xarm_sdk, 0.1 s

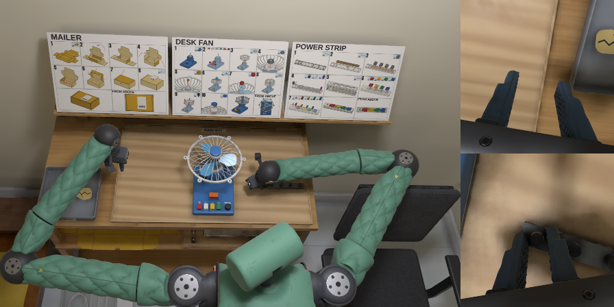R 573 -22 35, 27 15 -95, 49 -87 0, 21. L 543 531 199, 0 0 -100, 10 100 0, 40. Camera -361 220 1762, 53 -7 -85, -2 -100 7
right.set_servo_cartesian([572.8, -22.2, 35.1, -180.0, -18.1, 29.2])
right.set_gripper_position(163)
left.set_servo_cartesian([542.8, 531.2, 198.7, 179.8, 0.1, 174.3])
left.set_gripper_position(306)

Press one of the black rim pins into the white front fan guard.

right.set_servo_cartesian([572.8, -22.1, 35.7, -180.0, -18.0, 29.6])
right.set_gripper_position(1)
left.set_servo_cartesian([542.9, 531.4, 198.5, 179.8, 0.1, 174.3])
